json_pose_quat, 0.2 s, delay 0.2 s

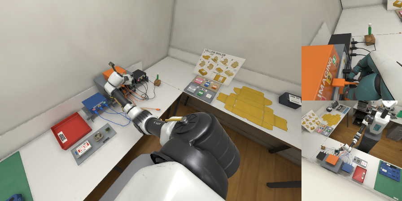R 642 -430 243, 68 -7 -73, -20 -97 -10, 10, tips 15 29 124, 15 64 125, 6 44 74, -10 42 63, -22 40 57. Base. Head -50 48. Camera 43 -64 748, 43 -51 -75, -77 -64 0
{"arm": {"position": [0.642, -0.430, 0.243], "rotation": [0.009, -0.923, 0.113, -0.369], "gripper": 0.010, "thumb": [0.015, 0.029, 0.124], "index": [0.015, 0.064, 0.125], "middle": [0.006, 0.044, 0.074], "ring": [-0.010, 0.042, 0.063], "little": [-0.022, 0.040, 0.057]}, "base": [0.000, 0.000, 0.000], "head": [-0.871, 0.838]}

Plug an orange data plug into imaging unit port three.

{"arm": {"position": [0.624, -0.428, 0.263], "rotation": [0.012, -0.925, 0.105, -0.366], "gripper": 0.015, "thumb": [0.015, 0.025, 0.124], "index": [0.015, 0.068, 0.125], "ring": [-0.010, 0.041, 0.065], "little": [-0.022, 0.039, 0.059]}, "head": [-0.868, 0.839]}
